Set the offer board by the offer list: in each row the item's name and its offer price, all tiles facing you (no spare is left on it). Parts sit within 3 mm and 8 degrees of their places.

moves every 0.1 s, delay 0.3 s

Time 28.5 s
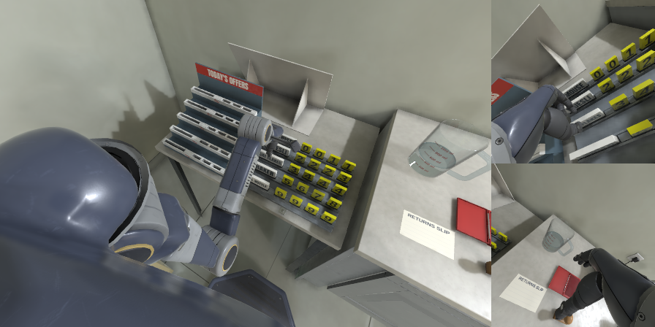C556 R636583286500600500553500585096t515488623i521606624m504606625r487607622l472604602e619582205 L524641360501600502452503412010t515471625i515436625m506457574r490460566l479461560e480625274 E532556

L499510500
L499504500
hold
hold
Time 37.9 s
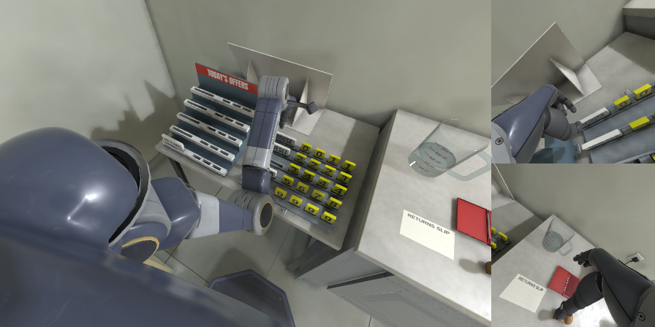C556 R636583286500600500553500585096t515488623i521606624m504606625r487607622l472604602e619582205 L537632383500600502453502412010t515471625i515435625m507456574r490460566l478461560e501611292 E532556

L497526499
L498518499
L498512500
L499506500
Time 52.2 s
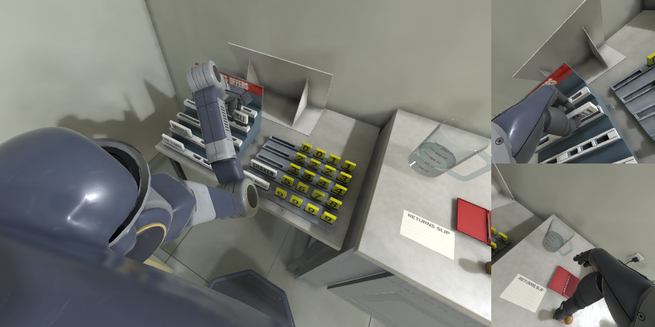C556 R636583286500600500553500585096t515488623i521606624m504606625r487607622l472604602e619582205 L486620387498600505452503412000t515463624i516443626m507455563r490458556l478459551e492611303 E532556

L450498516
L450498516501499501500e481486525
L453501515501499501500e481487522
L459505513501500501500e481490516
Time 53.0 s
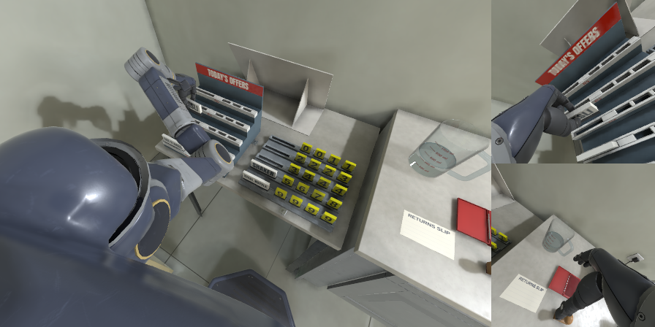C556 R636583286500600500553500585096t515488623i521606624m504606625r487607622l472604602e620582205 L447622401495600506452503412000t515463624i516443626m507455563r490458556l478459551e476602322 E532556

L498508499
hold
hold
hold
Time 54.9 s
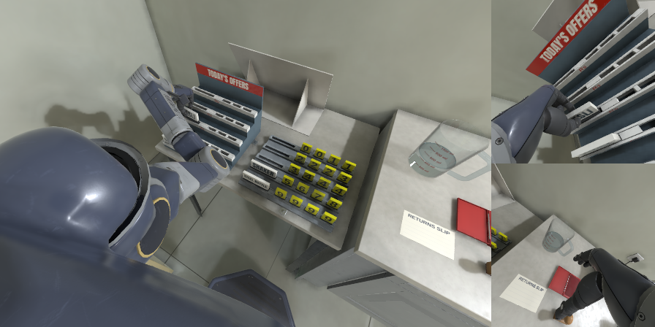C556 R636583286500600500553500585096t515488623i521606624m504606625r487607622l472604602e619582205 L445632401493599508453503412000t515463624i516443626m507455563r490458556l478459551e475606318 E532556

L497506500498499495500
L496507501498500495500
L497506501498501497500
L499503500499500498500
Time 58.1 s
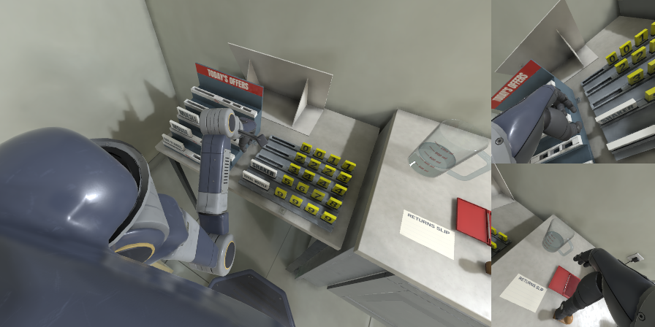C556 R636583286500600500553500585096t515488623i521606624m504606625r487607622l472604602e619582205 L506633356501600503453503412010t515471624i515435626m506457574r490460566l479461560e477626271 E532556

L510528491
L503525496
L499518499
L499512500
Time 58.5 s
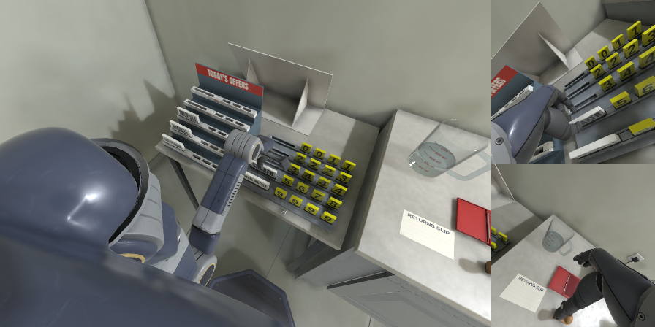C556 R636583286500600500553500585096t515488623i521606624m504606625r487607622l472604602e619582206 L516644348500600503453503412010t515471624i515435626m506457574r490460566l479461560e466628265 E532556

hold
L499501499
hold
hold
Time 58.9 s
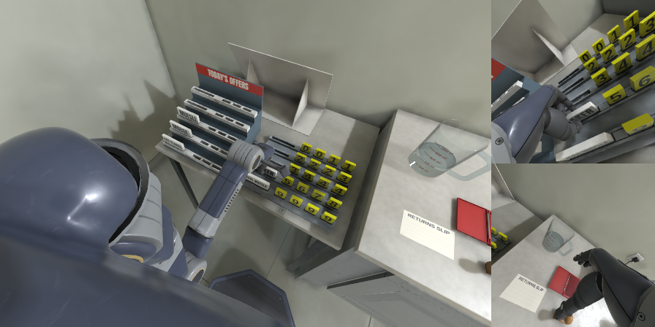C556 R636583286500600500553500585096t515488623i521606624m504606625r487607622l472604602e619582205 L517650348501600503453503412010t515471624i515435626m506457574r490460566l479461560e462628264 E532556

hold
hold
L498500500
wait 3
L499500500t500495500i500506500
hold
Lt500495500i500506500
Lt500495500i501506500
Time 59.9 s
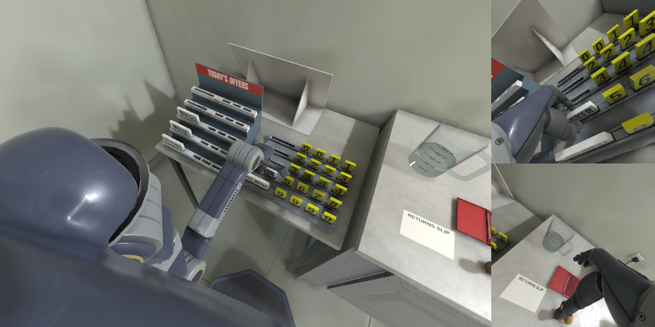C556 R636583286500600500553500585096t515488623i521606624m504606625r487607622l472604602e619582205 L516650348501600503453503412008t515470624i515437626m506457574r490460566l479461560e462628264 E532556

Lt500495500i501506500
Lt500499499i500503499
Lt501495498i501507497m500500499r500500499l500500499
Lt501490497i502510496m501500497r500500497l500500498
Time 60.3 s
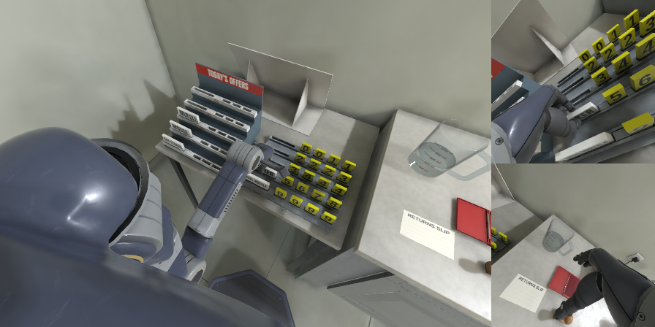C556 R636583286500600500553500585096t515488623i521606624m504606625r487607622l472604602e619582205 L516650348501600503453503412000t515465625i516443627m506457574r490460566l479461560e462628264 E532556

Lt501487496i502512496l501500497
Li502511496m500500497r500500497
L499494499i502512496m500500497r500500497l501499497
L499486499m500500497r500500497
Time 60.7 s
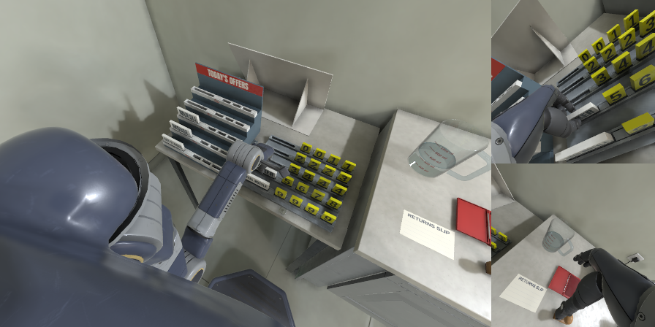C556 R636583286500600500553500585096t515488623i521606624m504606625r487607622l472604602e619582205 L516650348501600503453503412000t515464624i516444626m507457572r490460564l479461558e462628264 E532556

L498476500m500500497r500500497l500500498
L497469502m500500497r500500497l500500498
L492465508
L482463517t502489496m500500497r499499498l500499498e543493516
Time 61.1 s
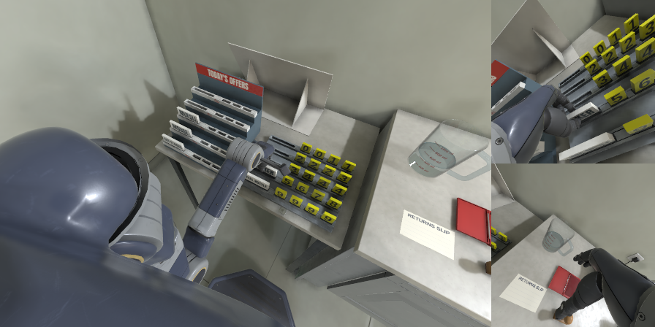C556 R636583286500600500553500585096t515488623i521606624m504606625r487607622l472604602e619582205 L516644348501600503453503412000t515464624i517444626m506457568r491460560l479460555e465628265 E532556

L472469526500500501500e544490522
L466481532e535489528
L462489536501500501500m500499498r500499499l500499499e526489532
L461492537501501501500
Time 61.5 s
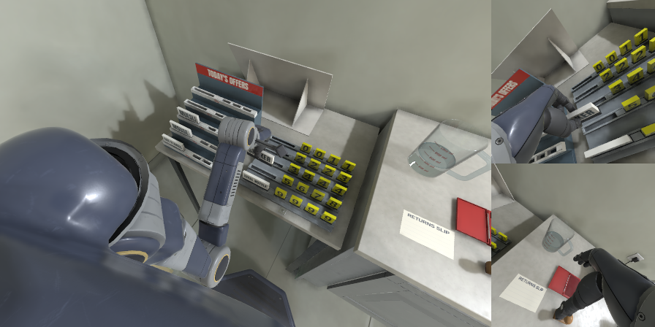C556 R636583286500600500553500585096t515488623i521606624m504606625r487607622l472604602e619583206 L510630355501600503453503412000t515464624i517444626m506456565r490459558l479460552e481625272 E532556

L461492537501500502500
L461492537m500499500r500499499l500499499
L462492537501500501500
L462492537502500501500
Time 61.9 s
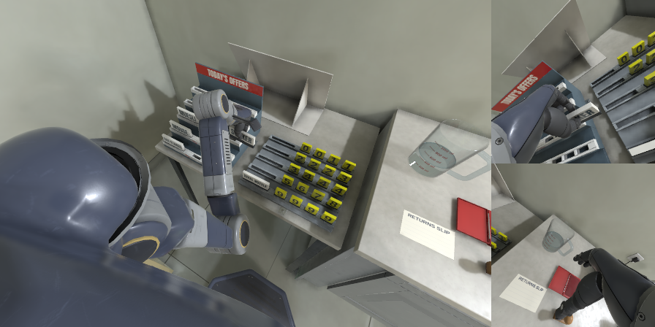C556 R636583286500600500553500585096t515488623i521606624m504606625r487607622l472604602e619582205 L493625371499600504453503412000t515464624i517444626m506455563r490458557l478459551e490619287 E532556

L462491537502500502500e496480539
L462492536e492478538
L462492536501500501500e487478537
L462492536502500501500e483477535
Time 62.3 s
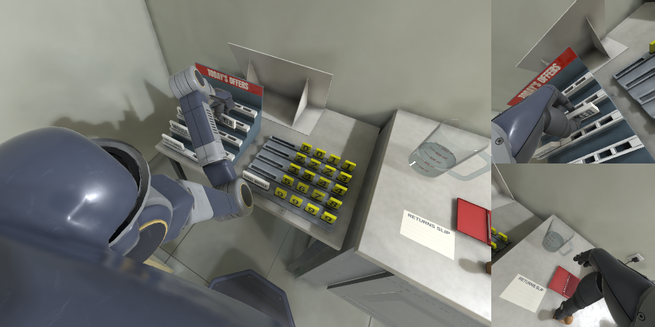C556 R636583286500600500553500585096t515488623i521606624m504606625r487607622l472604602e619582205 L477622388497600505452503412000t515464624i517444626m506455563r490458556l478458551e490611305 E532556

L464492534502500501500
L469493530
L475497525
L481500519
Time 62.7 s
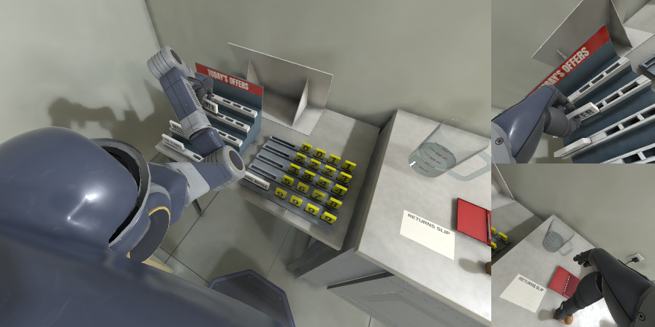C556 R636583286500600500553500585096t515488623i521606624m504606625r487607622l472604602e619583205 L461619404496600506452503412000t515464624i517444626m506455563r490458556l478458551e483601320 E532556

L486503512
L492505507
L497505503
L499502500
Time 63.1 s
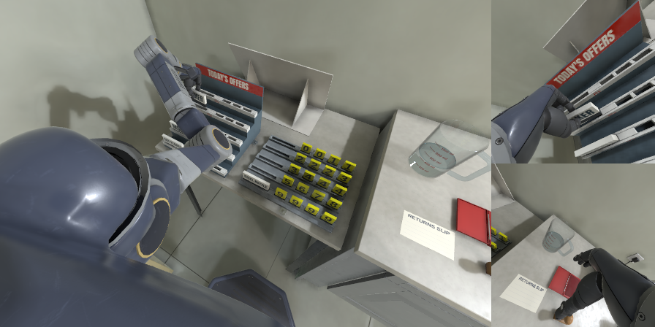C556 R636583286500600500553500585096t515488623i521606624m504606625r487607622l472604602e619583205 L452619413495600506452503412000t515464624i517444626m506455563r490458556l478458551e476595327 E532556

Lt503489497r500499500
hold
hold
hold
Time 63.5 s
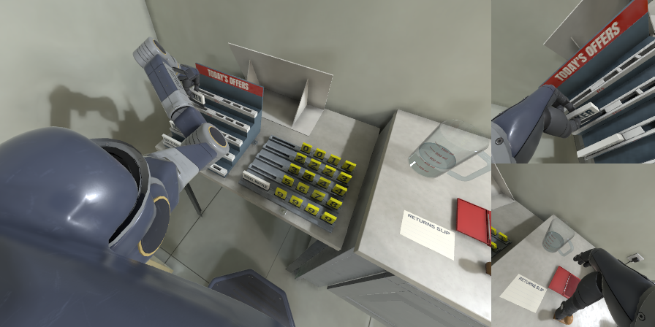C556 R636583286500600500553500585096t515488623i521606624m504606625r487607622l472604602e619583205 L451621414495600507452504412000t515464624i517444626m506455563r490458556l478458551e475595328 E532556

hold
L500499498
hold
hold
hold
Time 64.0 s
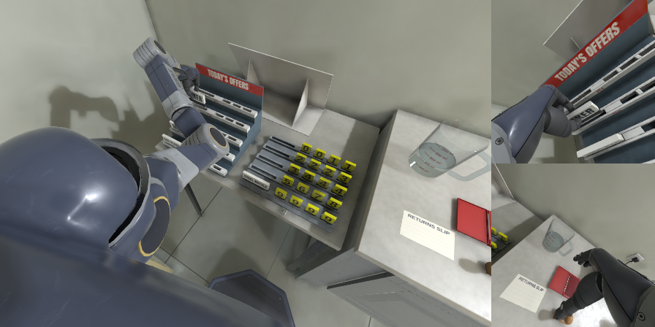C556 R636583286500600500553500585096t515488623i521606624m504606625r487607622l472604602e619583205 L451621414495600507452504412000t516464624i517444626m506455563r490457556l478458551e475595327 E532556

L499504499501501501500
L499508499502502502500
L499509499
L500506499501500501500
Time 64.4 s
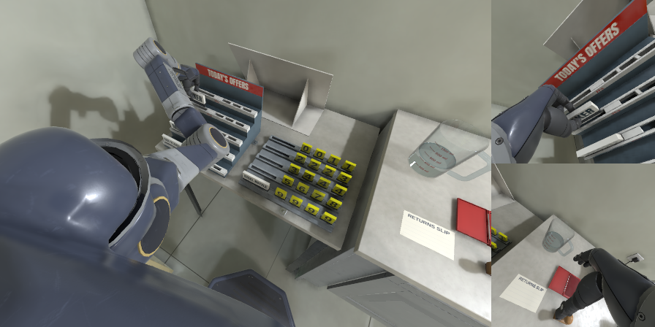C556 R636583286500600500553500585096t515488623i521606624m504606625r487607622l472604602e619583205 L451621414495600507452504412000t516464624i517444626m506455563r490457556l478458551e475596327 E532556

L501504498
L503502497
L503501497500500499500
L502501498499500498500
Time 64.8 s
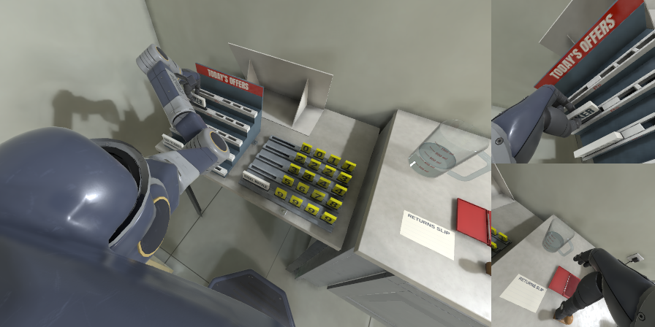C556 R636583286500600500553500585096t515488623i521606624m504606625r487607622l472604602e619583205 L451625413493599509451504413000t516464624i517444626m506455563r490457556l478458551e476598325 E532556

L500504499498500497500
L498506500497500496500
L497507501497500496500
L497506500498500496500
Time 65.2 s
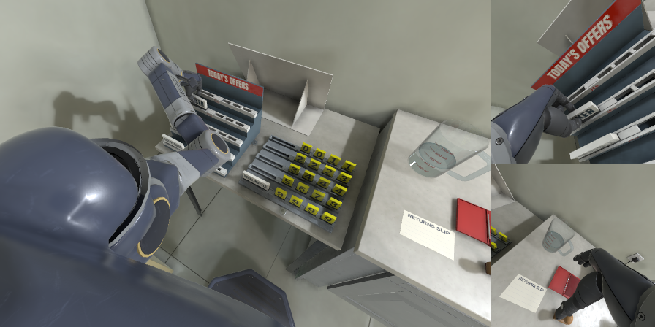C556 R636583286500600500553500585096t515488623i521606624m504606625r487607622l472604602e619583205 L452626413495600507451504413000t516464624i517444626m506455563r490457556l478458551e476598325 E532556

L498503499
hold
hold
hold
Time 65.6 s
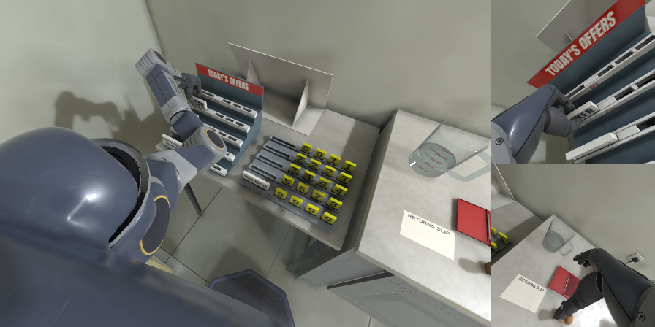C556 R636583286500600500553500585096t515488623i521606624m504606625r487607622l472604602e619583205 L452629413501600504451504413000t516464624i517444626m506455563r490457556l478458551e473597327 E532556

Lt501492498i501509497
L499500499t500497499i500503499
L499499499t500501500i500499500
L499498499t500502500i500498500
L499491499t500503500i500497500
L500482499t501504500i500496500
L503473497t500505500i499493500m500502503r500502503l500502503
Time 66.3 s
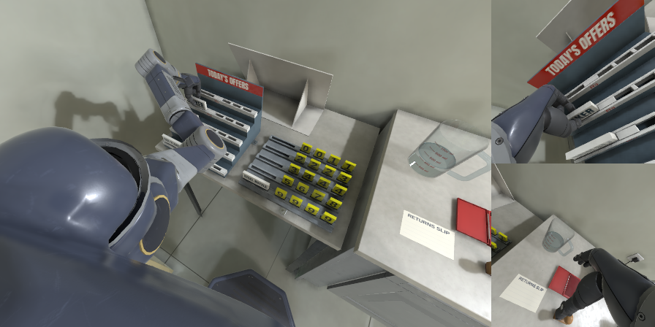C556 R636583286500600500553500585096t515488623i521606624m504606625r487607622l472604602e619583205 L452628413501600504451504413002t516465624i516443626m506455563r490457556l478458551e473597327 E532556

L508469492m500501504r500503504e510492504
L520476481t499502500i499497499m500500505r500500505l501502506e520502494
L531488471m500500504r500501503l501500504e526514482
L536502465m500502505r500500502l501500502e527523473
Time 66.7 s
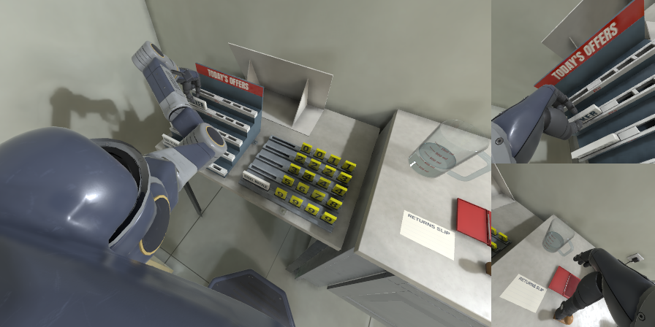C556 R636583286500600500553500585096t515488623i521606624m504606625r487607622l472604602e619583205 L452620412500600504451504413009t516470624i516437626m507456565r490458558l478459552e475594328 E532556

L536510463m500502504r500500502l500500502e525526467
L535514461m500501503r500500502
L533514460r500500502l500500502
L531514459499500499500m500499502r500500502
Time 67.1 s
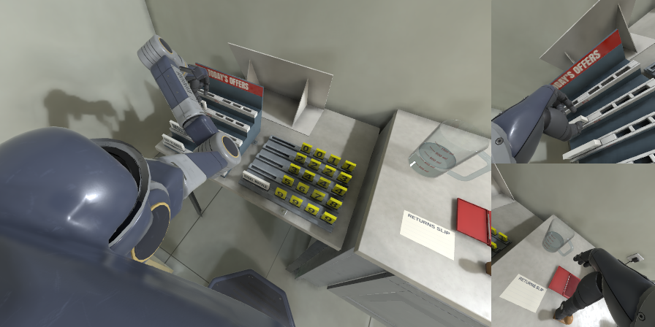C556 R636583286500600500553500585096t515488623i521606624m504606625r487607622l472604602e619582205 L466616400500600505451504413010t515471624i515435625m507457571r490459562l479460557e486603318 E532556

L529514458
L528514457r500500502l500501501
L527514456499499500500r500501501
L526514456e487519451
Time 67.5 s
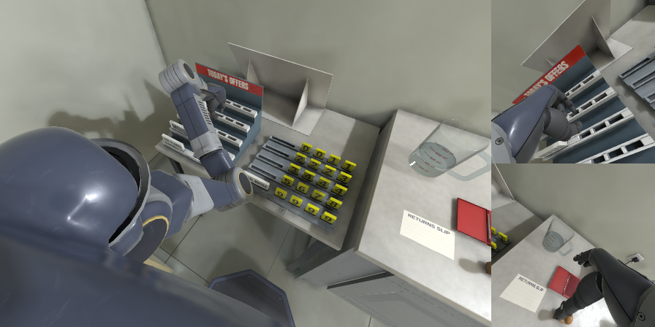C556 R636583286500600500553500585096t515488623i521606624m504606625r487607622l472604602e619582205 L480622383501600505451505413010t515471624i515435625m507457573r490459565l478460559e491614299 E532556

L525514457e477517453
L526514457499500499500
L526514456
L525515456
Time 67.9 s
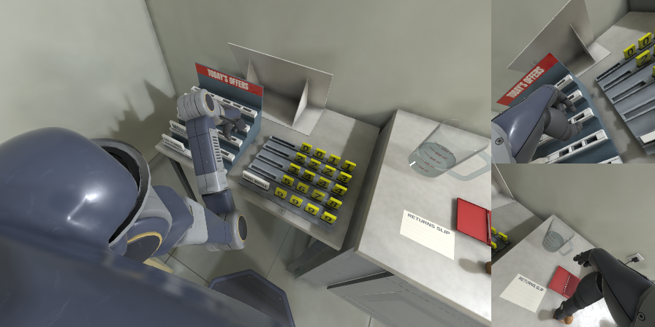C556 R636583286500600500553500585096t515488623i521606624m504606625r487607622l472604602e619582205 L492629364501600504452504412010t515471624i515435625m507457574r490460566l478461560e484624276 E532556

L524517459
L520521466
L514524475
L507525486
